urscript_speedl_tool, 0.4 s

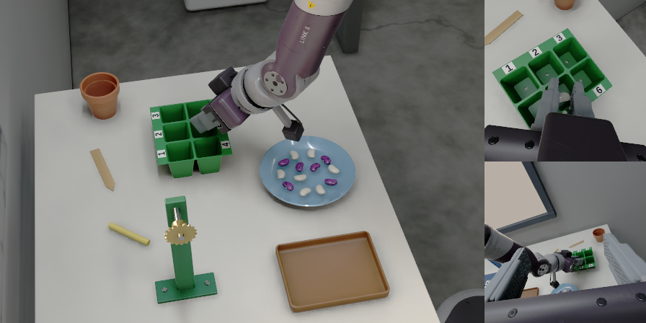R 165 514 999, -92 29 -26, -22 16 96, 94. L -73 856 902, -56 74 37, 56 1 83, 18. Camera 926, -1 73 69, 100 2 0

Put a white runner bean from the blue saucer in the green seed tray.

speedl(in_tool([0.000, 0.000, 0.000, 0.00, 0.00, 0.00]), a=5) # right
rq_move(0) # right
speedl(in_tool([-0.003, 0.001, 0.029, 0.00, 0.00, 0.00]), a=5) # left
rq_move(212) # left
